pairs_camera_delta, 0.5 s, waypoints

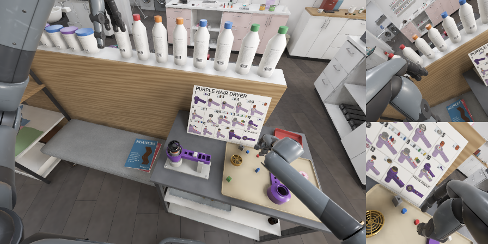R 381 137 745, 0 63 78, 33 -73 59, 11, tips 17 27 124, 25 65 125, 6 44 75, -13 40 67. L -198 -239 417, 0 66 75, -10 74 -66, 96, tips 17 13 122, 29 -106 123, 6 -107 125, -18 -107 121. Base. Camera 1624, 0 -66 -75

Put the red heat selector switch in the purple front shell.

R: position x=+164 y=+64 z=+16 rotation rx=+0.2 ry=-3.8 rz=-4.1 grip=-1 thumb thumb_x=+0 thumb_y=+1 thumb_z=+0 index index_x=+0 index_y=+0 index_z=+0 middle middle_x=+0 middle_y=+0 middle_z=+0 ring ring_x=+0 ring_y=+0 ring_z=+0 | L: position x=+0 y=+0 z=+0 | base forward=+0 left=+0 turn_left=+0.0
